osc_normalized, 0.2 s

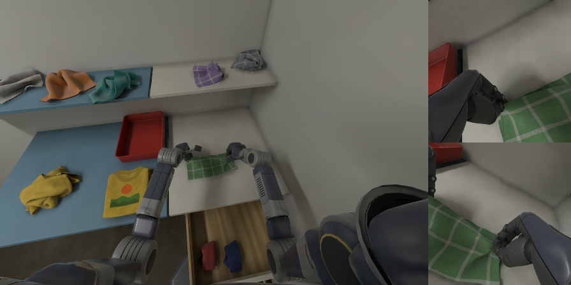R 531 -166 798, 12 24 -96, 99 4 13, 0, tips 13 45 122, 20 55 125, 3 56 125, -13 50 122, -28 52 110. L 567 26 795, 1 -24 -97, -100 -4 0, 0, tips 13 -47 121, 22 -49 125, 4 -47 125, -13 -47 122, -28 -49 109. Base. Head -10 52. Camera 112 -18 1490, 60 -10 -79, -17 -98 0

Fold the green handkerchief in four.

[0.002, -0.005, 0.007, 0.002, -0.134, 0.002, 1.00, 0.000, 0.000, 0.000, 0.000, 0.000, 0.000, 0.000, 0.000, 0.000, 0.000, 0.000, 0.000, 0.000, 0.000, 0.000, 0.007, 0.003, -0.002, 0.000, 0.000, 0.000, 1.00, 0.000, 0.000, 0.000, 0.000, 0.000, 0.000, 0.000, 0.000, 0.000, 0.000, 0.000, 0.000, 0.000, 0.000, 0.000, 0.000, 0.000, 0.000, 0.000, 0.000]
